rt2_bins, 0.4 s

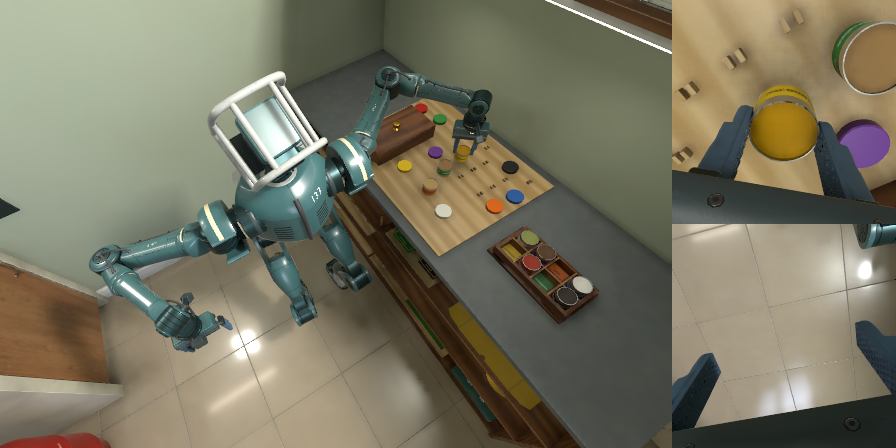R 230 -405 33, -1 -1 -100, 0 100 -1, 110. L 114 664 75, 1 1 -100, -72 -70 -1, 50. Base. Camera 616 -91 947, -48 19 -86, 51 86 -10

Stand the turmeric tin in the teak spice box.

0 128 128 128 128 128 128 0 153 119 163 128 128 128 173 128 128 128
